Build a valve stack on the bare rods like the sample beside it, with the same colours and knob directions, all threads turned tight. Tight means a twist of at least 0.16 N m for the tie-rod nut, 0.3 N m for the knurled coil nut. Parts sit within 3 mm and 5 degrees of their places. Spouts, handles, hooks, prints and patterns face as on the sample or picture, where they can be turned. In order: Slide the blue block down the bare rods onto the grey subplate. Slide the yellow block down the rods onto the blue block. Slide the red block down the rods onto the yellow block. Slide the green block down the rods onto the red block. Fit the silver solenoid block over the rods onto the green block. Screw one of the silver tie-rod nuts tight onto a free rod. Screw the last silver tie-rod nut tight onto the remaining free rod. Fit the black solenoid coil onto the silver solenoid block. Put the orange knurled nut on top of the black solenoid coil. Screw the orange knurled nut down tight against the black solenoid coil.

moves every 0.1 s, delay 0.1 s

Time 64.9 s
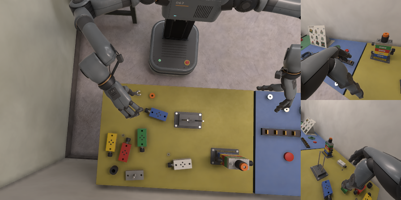C585 R486699263540591488542470414063t517507624i527586625m506587625r484587621e427705364 L629712269469592476432496573096t517513622i529394623m506393625r482393621e677704363

R510515496498484508500
R509513496497486507500
R507511497497488506500
R505508499498491504500
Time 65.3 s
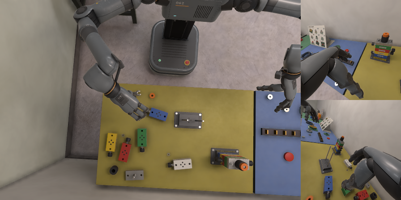C585 R490705261532595492564473428063t517507624i527586625m506587625r484587621e431709356 L629712269469592476432496573096t517513622i529394623m506393625r482393621e677704363

R504505500499494502500
hold
R500500500
hold
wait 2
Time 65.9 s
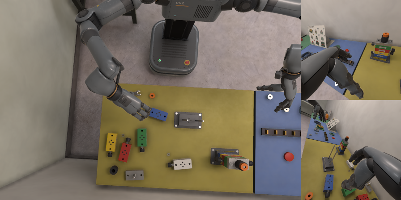C585 R491707261529595493570474433063t517507624i527586625m506587625r484587621e432711353 L629712269469592476432496573096t517513622i529394623m506393625r482393621e677704363

R501502499499498501500
R503504499498495502500
R505507499497492504500
R507510498497490505500
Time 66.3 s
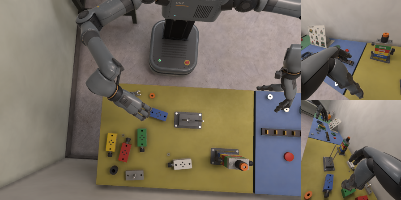C585 R492709261527596492575474439063t517507624i527586625m506587625r484587621e433711351 L629712269469592476432496573096t517513622i529394623m506393625r482393621e677704363

R508513497496487505500
R509516497495484506500
R509516497494483506500e508504489
R509516497493484506500e507504491
